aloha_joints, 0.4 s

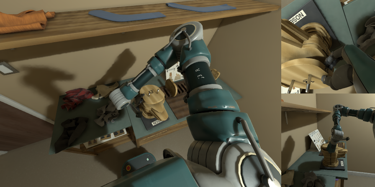R joints 102 24 -127 123 64 -89 -9, 436 -153 227, 46 -83 -30, 1 35 -94, 15, tips 13 32 125, 24 61 125, 7 63 126, -10 43 56, -22 41 51. Torso joints 807. Base. Head -20 53. Camera 123 -28 719, 56 -20 -80, -34 -94 0
[1.788, 0.411, -2.218, 2.147, 1.115, -1.558, -0.156, 0.16, 0.013, 0.032, 0.125, 0.024, 0.061, 0.125, 0.007, 0.063, 0.126, -0.010, 0.043, 0.056, -0.022, 0.041, 0.051, 0.807, 0.000, 0.000, 0.000, -0.351, 0.930]

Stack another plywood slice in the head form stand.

[1.792, 0.470, -2.183, 2.154, 1.141, -1.488, -0.206, 0.22, 0.013, 0.029, 0.124, 0.024, 0.064, 0.125, 0.007, 0.065, 0.125, -0.010, 0.043, 0.056, -0.021, 0.041, 0.051, 0.807, 0.000, 0.000, 0.000, -0.350, 0.929]
